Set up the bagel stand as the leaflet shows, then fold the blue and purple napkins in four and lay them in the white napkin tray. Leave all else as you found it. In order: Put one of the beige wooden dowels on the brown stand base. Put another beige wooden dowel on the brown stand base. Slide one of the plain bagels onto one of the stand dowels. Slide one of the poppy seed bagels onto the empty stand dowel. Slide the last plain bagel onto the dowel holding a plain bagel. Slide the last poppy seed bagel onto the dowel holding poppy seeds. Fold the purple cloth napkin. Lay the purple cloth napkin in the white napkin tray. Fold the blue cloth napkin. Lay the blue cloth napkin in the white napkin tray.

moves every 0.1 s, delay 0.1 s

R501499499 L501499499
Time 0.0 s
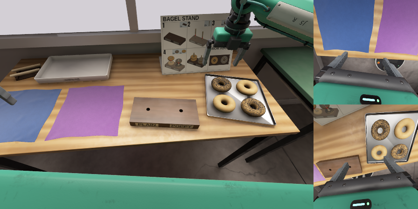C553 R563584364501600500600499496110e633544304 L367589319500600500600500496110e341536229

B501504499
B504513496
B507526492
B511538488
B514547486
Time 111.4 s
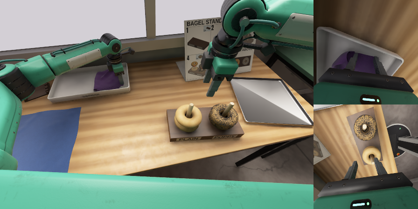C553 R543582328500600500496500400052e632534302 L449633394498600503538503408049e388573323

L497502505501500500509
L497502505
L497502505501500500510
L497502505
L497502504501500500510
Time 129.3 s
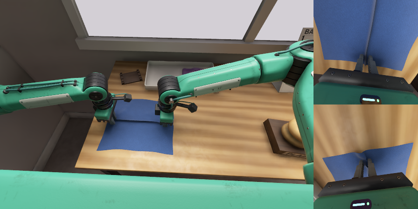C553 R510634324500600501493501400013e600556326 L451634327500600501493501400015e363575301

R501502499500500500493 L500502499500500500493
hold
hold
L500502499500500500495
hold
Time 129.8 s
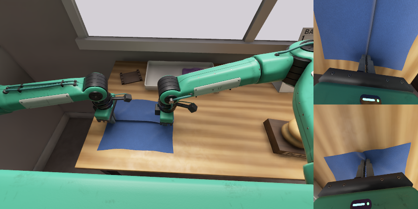C553 R510634324500600501493501400005e600556326 L451634327500600501493501400004e363575300

hold
R501499499 L500499499
R501494499 L500494499
R501483499499500500500 L500483499499499500500
R501472498497500500495 L500471498497499501500
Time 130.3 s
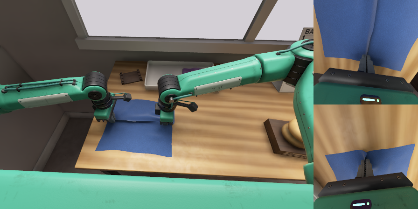C553 R510631324500600500493500400002e601554325 L451631327500600500493500400002e363574300

R501463496495500500500 L501462497495500501500
R501456496494500500500 L501456497494500501500
R500452495493500501500 L500452495493500501500
R500451492491500501500e503479496 L500451492490500501500e505478509
R500453486486500501500 L500453486486500501500
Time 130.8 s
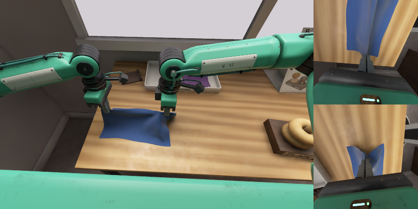C553 R510610322499599489493489401002e603546324 L451610325499599490493490401002e364566303

R499457481483500501500 L500457481483500501500
R499469481484500501500 L499468481484500501500e505483506
R500481484488499501500e498503501 L499480485488500501500e502482503
R500490491493500500500e499501501 L500490491493500501500e502490502
Le502498502
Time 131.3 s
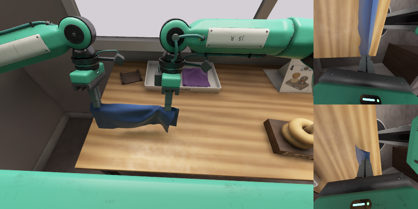C553 R509592314498593464493464407002e603541323 L450592317497593464494464407002e366555306

R501500499500500500500
hold
L501499498
hold
R500500498
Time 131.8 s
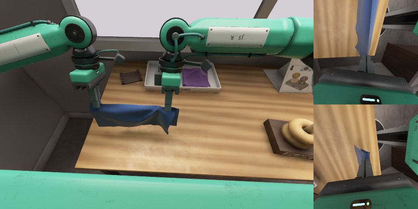C553 R509592314498593464493464407002e603541323 L450592316497593464494464407002e366555306

R500501499
hold
hold
hold
R501499498
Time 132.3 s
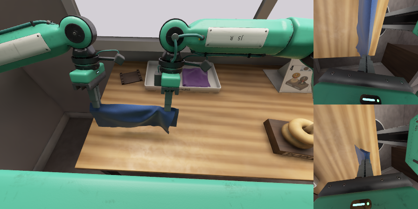C553 R509592314498593464493464407002e603541323 L450592317497593464494464407002e366555306

R501500499 L500500499
R501505501498500500500 L501505501498500500500
R501511504496500501500 L501512505496500500500
R502520511494500501500 L502521511495500500500
R502527517493500501500 L502527517494500500500
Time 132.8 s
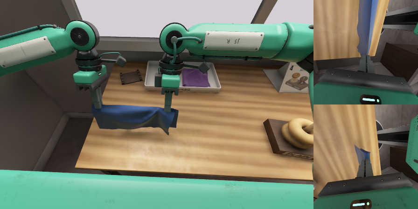C553 R509596315497592460494460408002e603544324 L450596319497592460494460409002e366557307

R502530521493500501500 L502530522493500501500
R503530525494500500500 L502530525494500501500
R503530526495500500500 L503530526496500500500e514509512
R503530526496500501500 L503530526496500500500e516499514
R503529527496500501500 L502529527496500501500e518501515
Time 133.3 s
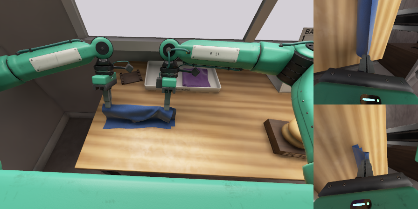C553 R510613329496586449494449414002e601557325 L452613332497586449494449414002e373565312

R503529528496500500500 L503528528497500501500
R503527527497500500500 L502526527497500500500
R503523525498500500500 L502523526497500500500
R502517523499500500500 L502517523
R502513520500500500518e485505504 L502512520500500501518
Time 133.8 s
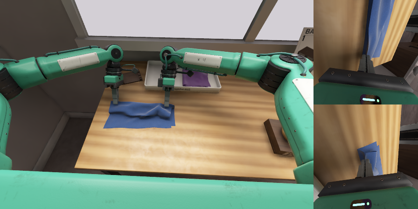C553 R512627344496582443494443418002e594567327 L453627347497582442494442419002e383569319

R502507513 L502507513501500500500
R502503507 L501503507
R501501503 L501500503
hold
R500499499
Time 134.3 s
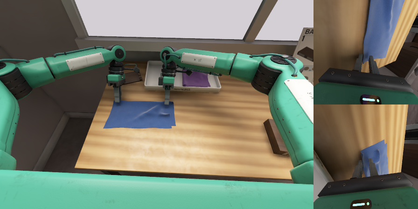C553 R512631350496582443494443418020e590568328 L453631353497582443494443418020e387571322

R500498499
hold
L501498499
hold
hold
L500499499
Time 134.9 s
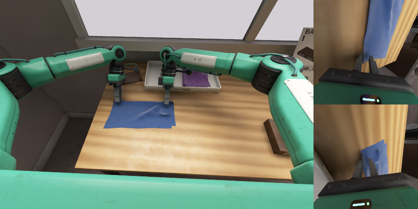C553 R512631350496582443494443418020e590568328 L453631353497582443494443418020e387571322

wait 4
L500499499
hold
hold
hold
R501496502 L501496502
R501492506 L501491506e507495505
R502484512 L502482512e511482509
R502478515500500500520 L501474516501500500532e512476510
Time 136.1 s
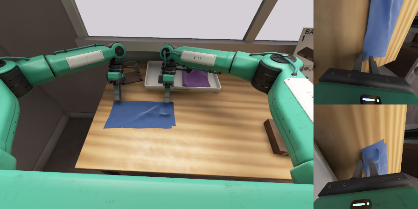C553 R512628352496582443494443418020e589568328 L453628355496582443494443418020e388570323

R502475510504500500500 L497468510504500500500e500477502
R501477500509500499500 L491467498507500500500
R501488482518500498500 L481470483513500500500
R501501467525500498500 L474474471518499499500
R502508460528500498500 L471477463521499498500
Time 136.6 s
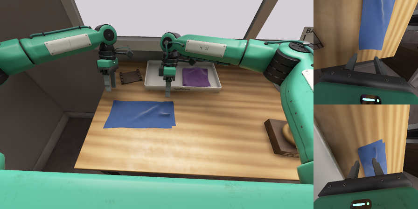C553 R513619350498592461493461408040e593558327 L447612354497590457494456410052e382557319

R501510462528500498500 L470479462522499499500
R500508470521500499500 L470481464520499499500
R500505480513500500500 L472482467518499499500
R501503490506500500500 L479487475514500499500e472495458
L488491483509500500500
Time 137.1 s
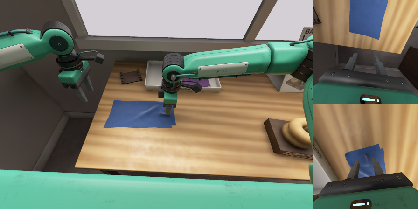C553 R513623336500600500493500400040e604551324 L431601336500600494496494400052e355552292

L495495492504500500500
hold
L501499499
hold
hold
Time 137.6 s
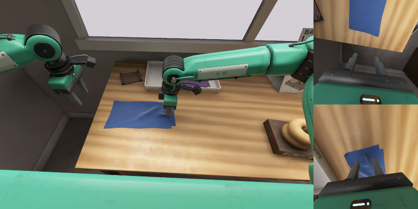C553 R513625335500600499493499400040e604552324 L429601333500600500495500400052e350552284

hold
R501505499500501500500
R502512499501503500500
R502517499501503500500
R501518498501502500500
